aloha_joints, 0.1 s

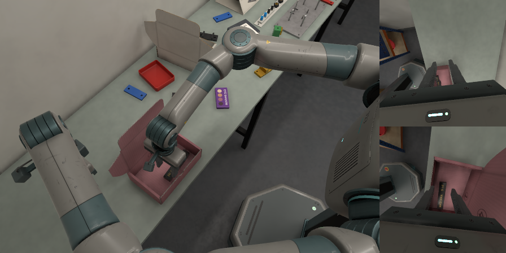R joints 88 -5 -101 74 -89 79 -1, 596 148 895, 1 0 -100, 99 -17 1, 55. L joints 109 38 -107 70 105 -90 -73, 726 341 1093, 0 0 -100, 97 -22 0, 40. Torso joints 726. Base. Camera 369 466 1825, 21 -47 -86, -91 -42 1
[1.895, 0.660, -1.867, 1.219, 1.835, -1.571, -1.275, 0.31, 1.539, -0.082, -1.767, 1.296, -1.560, 1.372, -0.018, 0.43, 0.726, 0.000, 0.000, 0.000]

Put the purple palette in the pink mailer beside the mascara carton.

[1.895, 0.658, -1.867, 1.219, 1.835, -1.572, -1.274, 0.31, 1.586, 0.061, -1.769, 1.520, -1.577, 1.382, -0.234, 0.47, 0.726, 0.000, 0.000, 0.000]
